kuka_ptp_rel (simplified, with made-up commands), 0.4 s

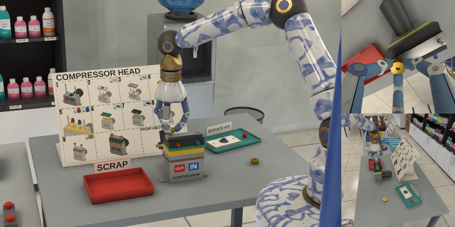R joints 10 38 47 90 -31 65 -149, 525 183 168, 1 -1 -100, -97 -23 -1, 20, tips 0 -18 145, 16 9 145, -16 9 145. Torso joints 539. Base. Camera -753 1001 797, 79 -50 -36, -54 -84 1

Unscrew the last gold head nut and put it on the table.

PTP_REL {A1 0.53, A2 -1.29, A3 0.79, A4 -1.08, A5 1.08, A6 2.07, A7 -0.85}
GRIP(5.6)
